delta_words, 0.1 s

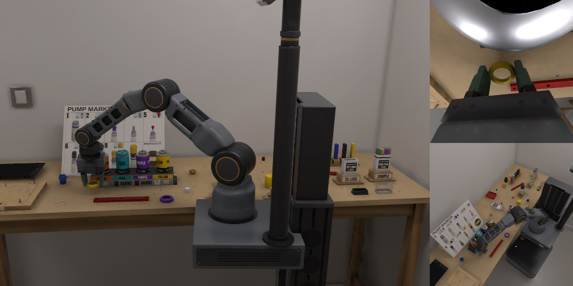R -443 599 1485, -2 99 14, 99 0 12, 48. Base. Camera 647, 0 29 96, 100 -1 0

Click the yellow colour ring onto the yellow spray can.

R right 6 up 52 away 3 tipaway 0 close 10 B500500500
